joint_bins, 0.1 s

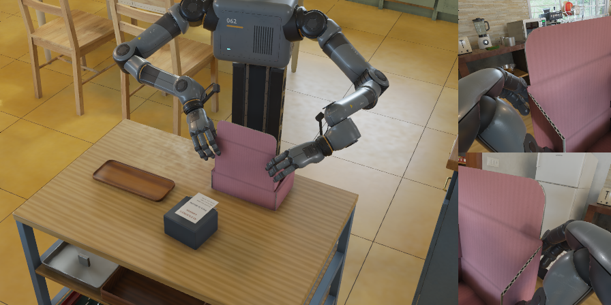R joints 40 52 -56 118 19 -42 86, 592 0 159, 19 55 -81, 95 11 29, 58, tips 17 10 123, 27 84 125, 6 84 125, -16 84 121. L joints 33 56 -20 90 106 -55 -13, 639 206 160, -6 -59 -80, -81 50 -30, 58, tips 18 -10 124, 27 -84 125, 6 -84 125, -16 -84 121. Torso joints 684. Base. Camera 2045 381 1278, -78 -18 -60, -24 97 2

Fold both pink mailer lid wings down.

133 130 124 122 144 143 118 151 128 128 128 128 128 128 128 128 128 128 128 128 135 120 128 112 135 114 118 152 128 128 128 128 128 128 128 128 128 128 128 128 128 128 128 128
